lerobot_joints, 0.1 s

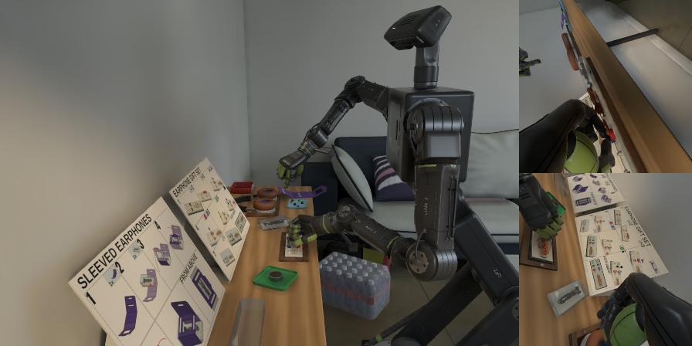R joints -59 113 26 123 13 -13 57, 443 -245 138, 34 -1 -94, 59 78 20, 0, tips 21 44 80, 17 47 124, 6 44 75, -10 41 66, -22 39 60. L joints 0 19 -52 111 -38 -45 -22, 419 34 24, 84 33 -44, -34 94 6, 0, tips 17 -38 107, 19 -56 108, 7 -44 75, -10 -40 66, -22 -39 59. Torso joints 424. Base. Camera 310 1217 567, 15 -96 -25, -99 -15 -3
{"right_j1.pos": -58.7, "right_j2.pos": 113.4, "right_j3.pos": 26.4, "right_j4.pos": 122.5, "right_j5.pos": 13.1, "right_j6.pos": -12.8, "right_j7.pos": 56.8, "right_grip.pos": 0, "right_thumb_x.pos": 21.1, "right_thumb_y.pos": 44.0, "right_thumb_z.pos": 80.3, "right_index_x.pos": 17.3, "right_index_y.pos": 46.9, "right_index_z.pos": 124.2, "right_middle_x.pos": 6.2, "right_middle_y.pos": 43.6, "right_middle_z.pos": 74.5, "right_ring_x.pos": -10.0, "right_ring_y.pos": 40.6, "right_ring_z.pos": 65.9, "right_little_x.pos": -22.3, "right_little_y.pos": 38.7, "right_little_z.pos": 60.0, "left_j1.pos": 0.2, "left_j2.pos": 18.9, "left_j3.pos": -51.9, "left_j4.pos": 111.3, "left_j5.pos": -37.5, "left_j6.pos": -45.3, "left_j7.pos": -21.6, "left_grip.pos": 0, "left_thumb_x.pos": 17.4, "left_thumb_y.pos": -37.6, "left_thumb_z.pos": 106.9, "left_index_x.pos": 18.6, "left_index_y.pos": -56.0, "left_index_z.pos": 108.1, "left_middle_x.pos": 6.7, "left_middle_y.pos": -43.8, "left_middle_z.pos": 74.7, "left_ring_x.pos": -9.6, "left_ring_y.pos": -39.8, "left_ring_z.pos": 65.6, "left_little_x.pos": -21.7, "left_little_y.pos": -39.4, "left_little_z.pos": 59.4, "t1.pos": 423.9, "forward.pos": 0.0, "left.pos": 0.0, "turn_left.pos": 0.0}

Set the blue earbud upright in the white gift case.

{"right_j1.pos": -58.7, "right_j2.pos": 113.4, "right_j3.pos": 26.4, "right_j4.pos": 122.5, "right_j5.pos": 13.1, "right_j6.pos": -12.8, "right_j7.pos": 56.9, "right_grip.pos": 0, "right_thumb_x.pos": 21.3, "right_thumb_y.pos": 44.1, "right_thumb_z.pos": 80.4, "right_index_x.pos": 17.1, "right_index_y.pos": 49.0, "right_index_z.pos": 124.9, "right_middle_x.pos": 6.2, "right_middle_y.pos": 43.4, "right_middle_z.pos": 74.7, "right_ring_x.pos": -10.0, "right_ring_y.pos": 40.0, "right_ring_z.pos": 66.1, "right_little_x.pos": -22.1, "right_little_y.pos": 38.9, "right_little_z.pos": 59.9, "left_j1.pos": 0.0, "left_j2.pos": 18.7, "left_j3.pos": -51.8, "left_j4.pos": 110.3, "left_j5.pos": -38.1, "left_j6.pos": -44.5, "left_j7.pos": -21.0, "left_grip.pos": 0, "left_thumb_x.pos": 17.6, "left_thumb_y.pos": -38.1, "left_thumb_z.pos": 105.9, "left_index_x.pos": 18.7, "left_index_y.pos": -55.4, "left_index_z.pos": 108.1, "left_middle_x.pos": 6.6, "left_middle_y.pos": -43.8, "left_middle_z.pos": 74.8, "left_ring_x.pos": -9.6, "left_ring_y.pos": -39.7, "left_ring_z.pos": 65.6, "left_little_x.pos": -21.5, "left_little_y.pos": -39.4, "left_little_z.pos": 59.5, "t1.pos": 423.8, "forward.pos": 0.0, "left.pos": 0.0, "turn_left.pos": 0.0}
